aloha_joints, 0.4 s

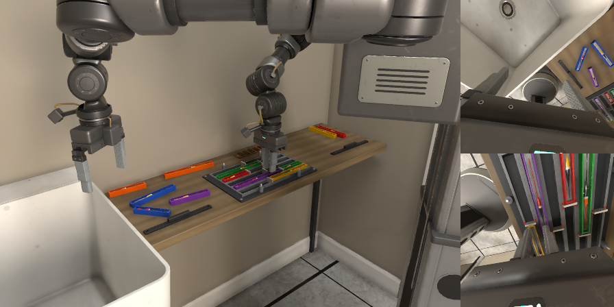R joints 64 47 -111 111 -57 -30 -86, 356 -311 53, 0 0 -100, 82 -58 0, 24. L joints 92 15 -112 71 -70 9 147, 608 177 225, 0 0 -100, 0 -100 0, 110. Torso joints 844. Base. Camera 100 782 597, 31 -86 -41, -94 -33 -2
[1.605, 0.260, -1.960, 1.234, -1.220, 0.154, 2.566, 1.00, 1.125, 0.820, -1.940, 1.943, -0.992, -0.525, -1.502, 0.22, 0.844, 0.000, 0.000, 0.000]

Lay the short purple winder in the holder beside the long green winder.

[1.601, 0.260, -1.962, 1.230, -1.217, 0.154, 2.562, 1.00, 1.177, 0.596, -1.901, 1.720, -1.058, -0.400, -1.411, 0.22, 0.846, 0.000, 0.000, 0.000]
